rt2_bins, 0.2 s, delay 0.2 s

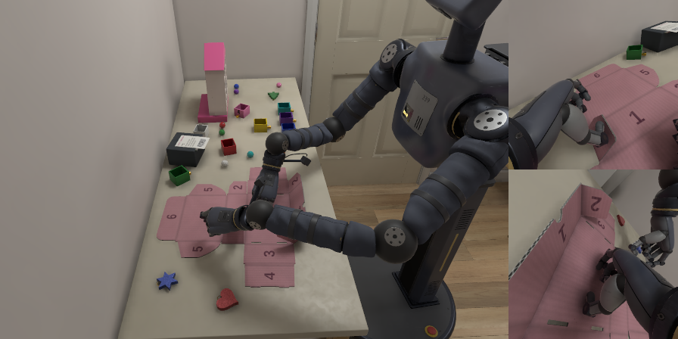R 540 -22 -1, 16 -5 -99, 33 94 1, 30, tips 14 16 107, 16 79 107, 6 43 74, -10 40 66, -21 39 60. L 690 63 47, 2 -42 -91, -93 32 -17, 32, tips 22 -14 107, 16 -78 107, 6 -44 74, -10 -41 66, -22 -39 60. Base. Camera 698 832 849, -11 -78 -62, -99 16 -2

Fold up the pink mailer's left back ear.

0 128 128 128 128 128 128 181 128 128 128 128 128 128 128 128 128 128 128 128 128 128 128 126 121 113 133 131 122 170 126 128 128 128 128 128 128 128 128 128 128 128 128 128 128 128 128 128
